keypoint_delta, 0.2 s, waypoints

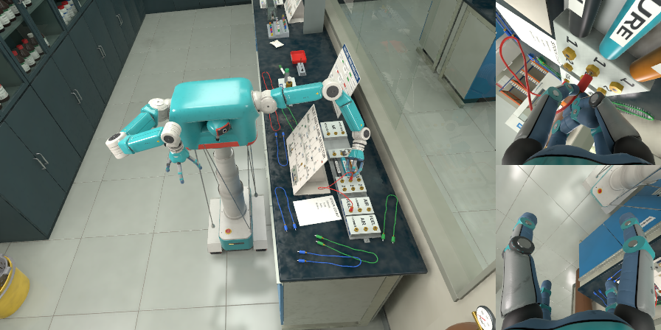R -374 1040 935, 0 100 0, 100 0 3, 126, tips 0 -73 123, 72 0 123, 0 72 123, -72 0 123. L 428 1296 1061, -27 61 -75, 20 79 57, 0, tips 0 -16 97, 8 0 124, 0 16 74, -8 0 124. Base. Camera 2226, -6 74 67, 100 8 0

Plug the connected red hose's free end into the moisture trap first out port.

R501500500t500500500 L500508501500501502500501502t500492488i495500497m500502505r505500497
